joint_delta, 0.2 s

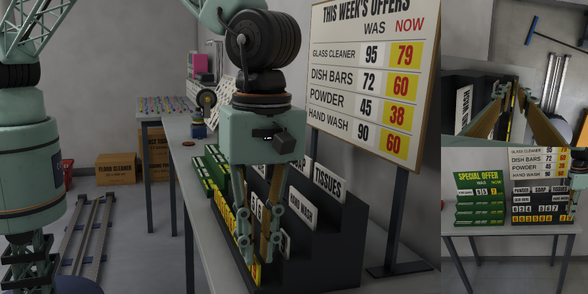R joints 53 57 71 0 52 -143, 609 -774 919, 0 0 -100, -100 1 0, 20. Torso joints 166. Camera 430 -1290 1245, 21 94 -26, 98 -22 0

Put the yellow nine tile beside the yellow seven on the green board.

R500507503500490500500
